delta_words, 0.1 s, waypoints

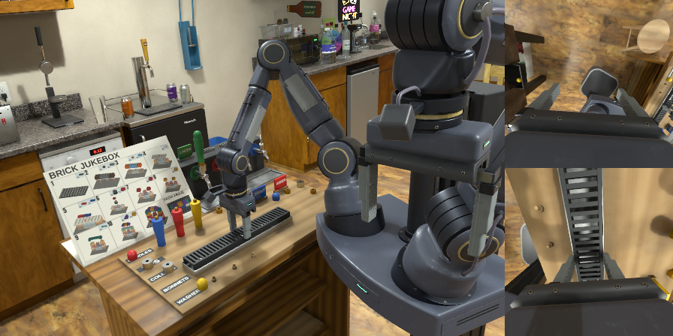R -89 619 1035, 0 100 0, -68 0 74, 53. L 166 246 395, 0 100 0, -73 0 69, 110. Base. Camera 674, -3 38 93, 100 8 0

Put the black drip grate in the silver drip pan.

R down 10 tipaway 0 close 12 L right 1 tipaway 0 B500500500
